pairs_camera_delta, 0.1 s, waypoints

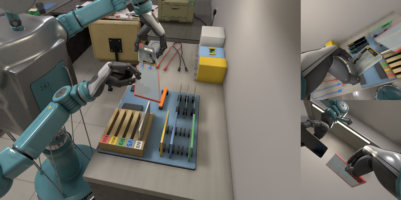R -42 -66 614, 98 12 17, 20 -77 -60, 1, tips 17 41 123, 23 57 124, 5 56 124. L -12 -180 755, -33 77 55, -94 -23 -25, 65, tips 15 -8 124, 21 -88 125, 4 -88 125. Base. Camera 586, 0 -76 -65

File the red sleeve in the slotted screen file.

R: position x=+0 y=+0 z=+0 rotation rx=+0.1 ry=+0.0 rz=+0.0 grip=-1 thumb thumb_x=+2 thumb_y=+17 thumb_z=-7 index index_x=-1 index_y=-9 index_z=-3 middle middle_x=+0 middle_y=-9 middle_z=-4 | L: position x=+2 y=+6 z=-11 rotation rx=+2.5 ry=+0.0 rz=+2.0 grip=-14 thumb thumb_x=+1 thumb_y=-10 thumb_z=+0 index index_x=+0 index_y=+7 index_z=+0 middle middle_x=+0 middle_y=+4 middle_z=+0 | base forward=+0 left=+0 turn_left=+0.0
